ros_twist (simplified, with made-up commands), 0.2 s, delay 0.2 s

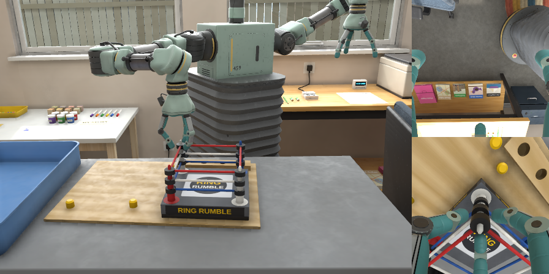R 404 -406 140, 6 -1 -100, 32 95 1, 35, tips 0 -26 146, 22 12 146, -22 13 147. L 299 395 328, 0 -1 -100, 0 -100 1, 142, tips 0 82 147, 71 -41 147, -71 -41 147. Base. Camera 1346 -809 528, -83 43 -34, 47 88 -2

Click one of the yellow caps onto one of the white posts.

right_twist: {linear: {x: -0.110, y: 0.002, z: 0.117}, angular: {x: -0.03, y: 0.06, z: 0.06}}
right_gripper: {position: 0.028}
right_thumb: {thumb_x: 0.000, thumb_y: 0.002, thumb_z: 0.000}
right_index: {index_x: 0.003, index_y: 0.000, index_z: 0.000}
right_middle: {middle_x: -0.002, middle_y: 0.002, middle_z: -0.003}
left_twist: {linear: {x: 0.000, y: 0.000, z: 0.000}, angular: {x: 0.00, y: 0.00, z: 0.00}}
left_gripper: {position: 0.142}
left_thumb: {thumb_x: 0.000, thumb_y: 0.000, thumb_z: 0.000}
left_index: {index_x: 0.000, index_y: 0.000, index_z: 0.000}
left_middle: {middle_x: 0.000, middle_y: 0.000, middle_z: 0.000}
cmd_vel: {linear: {x: 0.000, y: 0.000}, angular: {z: 0.00}}
